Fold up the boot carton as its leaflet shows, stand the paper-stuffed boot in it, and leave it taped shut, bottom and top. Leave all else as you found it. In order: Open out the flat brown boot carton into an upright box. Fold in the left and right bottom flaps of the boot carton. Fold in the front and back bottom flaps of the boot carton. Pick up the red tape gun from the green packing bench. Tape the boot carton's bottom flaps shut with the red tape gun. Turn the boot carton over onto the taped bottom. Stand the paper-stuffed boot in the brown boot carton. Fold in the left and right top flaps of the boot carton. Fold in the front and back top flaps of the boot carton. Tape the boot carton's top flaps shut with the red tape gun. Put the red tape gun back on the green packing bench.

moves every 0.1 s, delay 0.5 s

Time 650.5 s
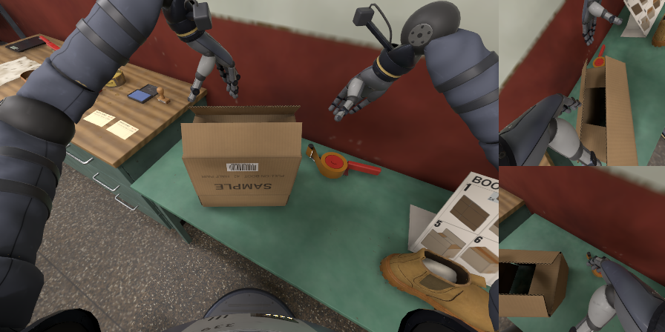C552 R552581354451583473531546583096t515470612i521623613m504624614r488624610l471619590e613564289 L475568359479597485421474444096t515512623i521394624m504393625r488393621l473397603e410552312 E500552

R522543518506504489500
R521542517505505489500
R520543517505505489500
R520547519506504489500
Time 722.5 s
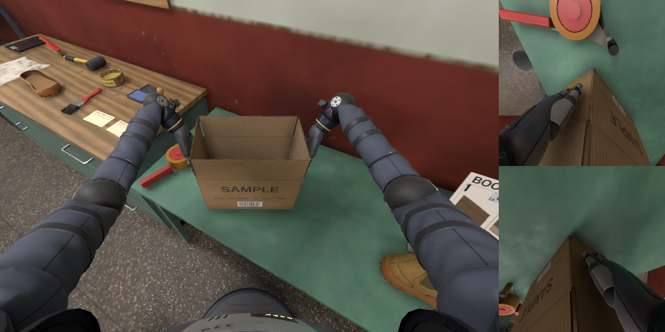C552 R528626367405531491532591473025t555604575i527640600m504647608r482639604l460625584e582591298 L464626368595531489532409527024t556396574i527362603m505353609r482358601l460377585e415595299 E500552

R503454488516500500500m500504496 L496454487516500500500
R505455486517500501500 L495455486517501500500
R505456486517500501500 L495455486517501500500
R505456487518500501500 L496455487518500499500
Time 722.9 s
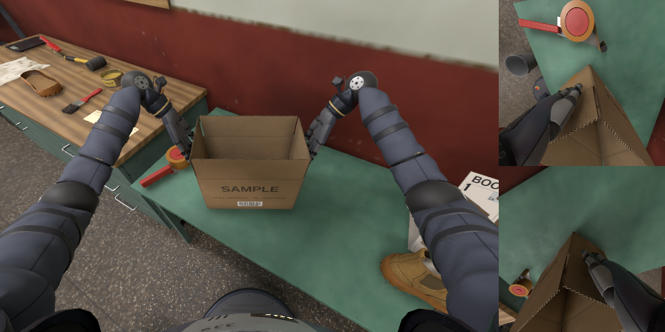C552 R529604364405531498531594488027t555604575i527643597m504648608r482643599l460625584e591589295 L463605365595531495532406512028t556396574i526358599m505348603r482355598l460377585e403590297 E500552

R504456487518499500500 L496457487518500499500
R503469490512499500500e511491496 L496470490512500499500
R501487495 L498487496
R500498500501500501500 L500498500501501500500
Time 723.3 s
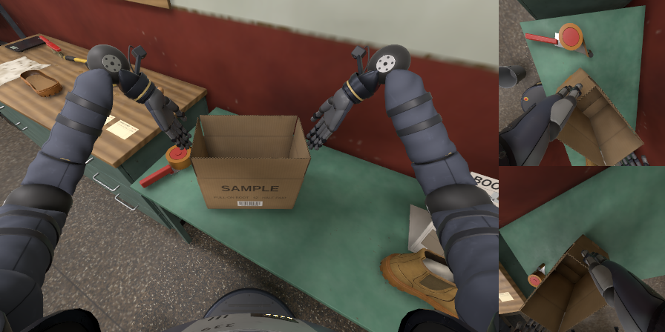C552 R531584359405532505532594509030t555604575i527644597m504654602r483645597l460625584e598586292 L462585360595532502532406490030t556396574i526357597m505346602r482355598l460377585e394586294 E500552

L501501502500501500500
hold
Rt506497501i499497503m500499501 L500500499
Rt521476514i497488512m500491508r500497504
